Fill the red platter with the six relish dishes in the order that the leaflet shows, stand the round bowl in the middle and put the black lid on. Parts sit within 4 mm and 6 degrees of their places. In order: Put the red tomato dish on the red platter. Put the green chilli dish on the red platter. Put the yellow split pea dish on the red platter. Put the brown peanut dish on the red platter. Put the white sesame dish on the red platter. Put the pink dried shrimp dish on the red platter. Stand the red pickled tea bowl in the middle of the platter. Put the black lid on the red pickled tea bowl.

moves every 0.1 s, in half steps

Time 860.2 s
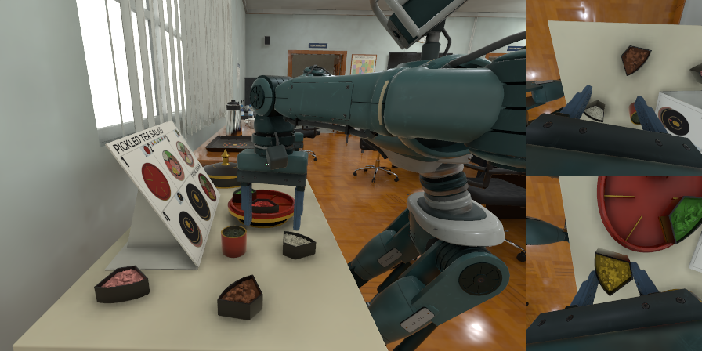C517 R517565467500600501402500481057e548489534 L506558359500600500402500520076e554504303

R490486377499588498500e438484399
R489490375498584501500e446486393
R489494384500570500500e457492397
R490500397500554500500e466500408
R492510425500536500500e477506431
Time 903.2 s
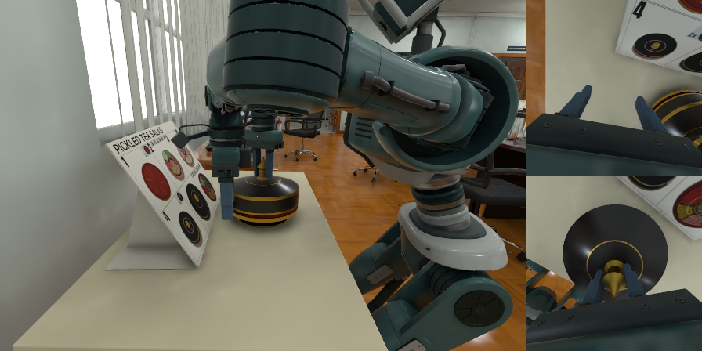C517 R500560440501600498425502566033e528483506 L484558377500600500492500600078e505494306

R500510500
hold
R500500500
hold
R500502500500500500510
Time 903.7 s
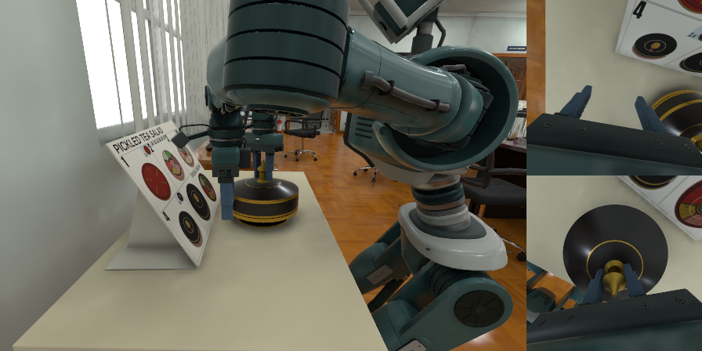C517 R500562440501600499425501566033e528484506 L484558377500600500492500600078e505494306

R500502500500500500507
hold
hold
R500496500499500498517
R500474500
R500448500500500500540
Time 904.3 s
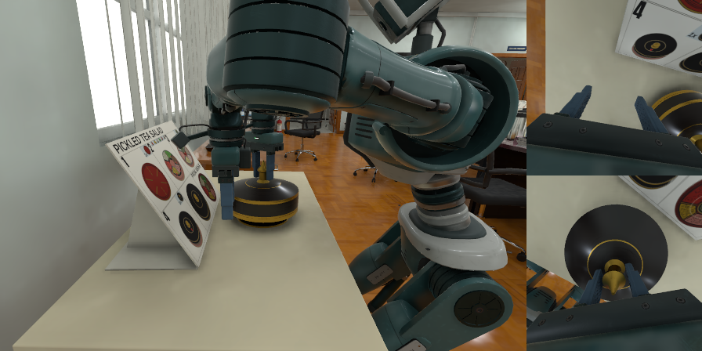C517 R500560440502600499425502566040e528483506 L484558377500600500492500600078e505494306

R503416501501500502540e524454504
R513396505500500500540
R545392512500500500540
R576408522500500500540
R589426527500500500540
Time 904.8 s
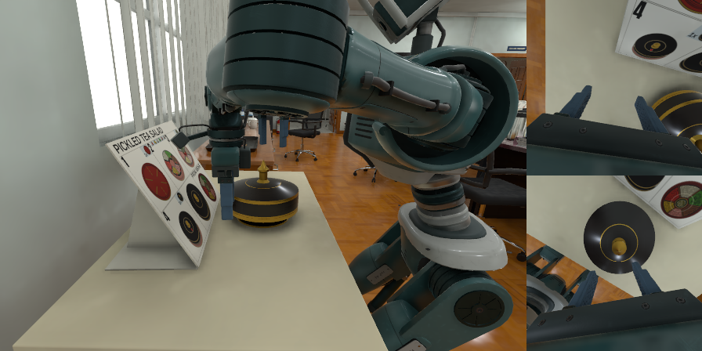C517 R509535442500600498425501566067e539471511 L484558377500600500492500600078e505494306

R584442525501500497540
R566456518501500497534e546478523
R545468512
R525482506
R510494502
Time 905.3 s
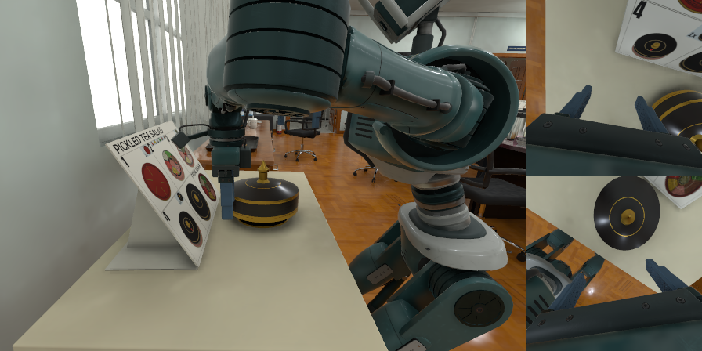C517 R524524447501600498425502567110e550467517 L484558377500600500492500600078e505494306

hold
hold
hold
hold
hold
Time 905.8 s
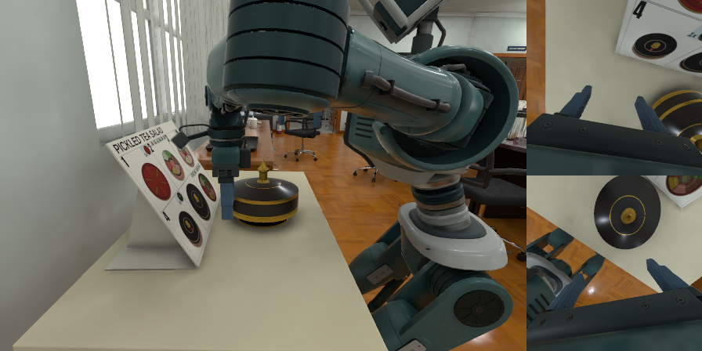C517 R524524447501600498425502566110e550467517 L484558377500600500492500600078e505494306

hold
hold
hold
hold
hold
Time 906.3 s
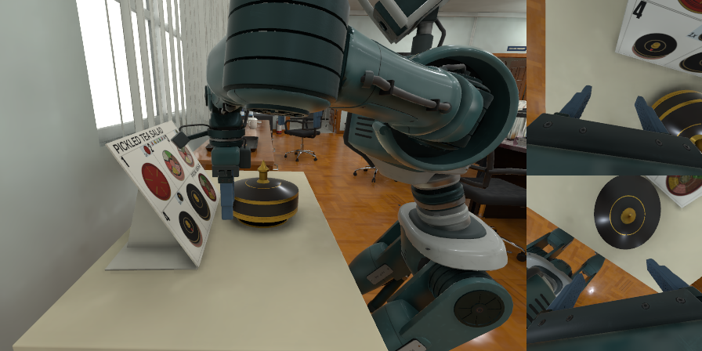C517 R524524447501600498425502566110e550467517 L484558377500600500492500600078e505494306

done
